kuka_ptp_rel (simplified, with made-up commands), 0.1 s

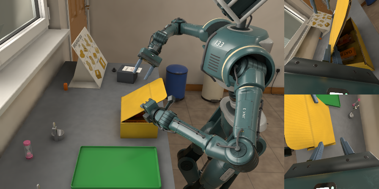R joints 79 62 -83 132 67 -54 -27, 425 -119 212, 45 49 -75, 84 5 54, 55. L joints 19 57 -48 121 97 -17 -111, 407 75 139, 42 -87 -26, -51 1 -86, 8. Torso joints 413. Base. Camera 448 1138 761, -2 -89 -46, -100 1 4

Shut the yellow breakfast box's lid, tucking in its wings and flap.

R: PTP_REL {A1 2.06, A2 -8.45, A3 -0.34, A4 0.38, A5 -2.22, A6 -8.91, A7 8.67}
L: GRIP(4.9)
